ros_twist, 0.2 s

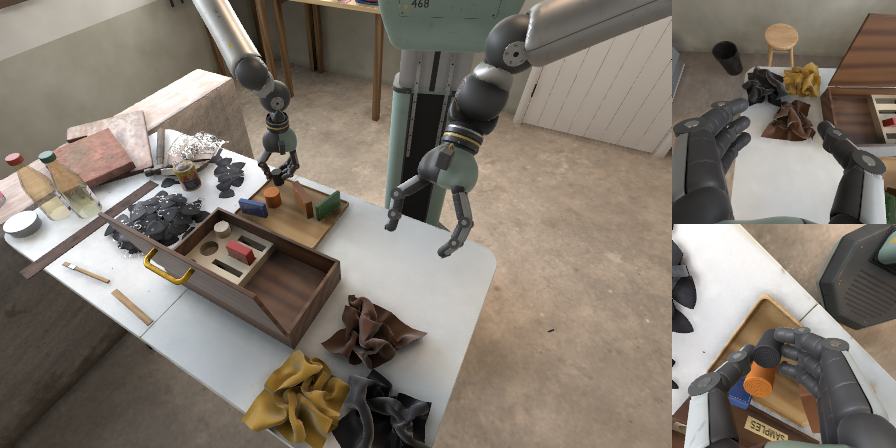R 223 -394 60, 4 -6 -100, -46 88 -7, 27, tips 0 -42 146, 23 -1 140, 0 4 144, -23 -1 140. L 583 -3 279, 66 -27 -70, -37 -93 0, 79, tips 0 49 145, 23 -48 146, 0 -47 147, -23 -48 146. Base. Camera 978 -32 729, -65 -18 -74, -22 97 -4

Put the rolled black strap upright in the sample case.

right_twist: {linear: {x: 0.004, y: 0.002, z: 0.093}, angular: {x: 0.00, y: 0.00, z: 0.00}}
right_gripper: {position: 0.013}
right_thumb: {thumb_x: 0.000, thumb_y: 0.000, thumb_z: 0.000}
right_index: {index_x: 0.000, index_y: 0.000, index_z: 0.000}
right_middle: {middle_x: 0.000, middle_y: 0.000, middle_z: 0.000}
right_ring: {ring_x: 0.000, ring_y: 0.000, ring_z: 0.000}
left_twist: {linear: {x: 0.000, y: 0.000, z: 0.000}, angular: {x: 0.00, y: 0.00, z: 0.00}}
left_gripper: {position: 0.079}
left_thumb: {thumb_x: 0.000, thumb_y: 0.000, thumb_z: 0.000}
left_index: {index_x: 0.000, index_y: 0.000, index_z: 0.000}
left_middle: {middle_x: 0.000, middle_y: 0.000, middle_z: 0.000}
left_ring: {ring_x: 0.000, ring_y: 0.000, ring_z: 0.000}
cmd_vel: {linear: {x: 0.000, y: 0.000}, angular: {z: 0.00}}
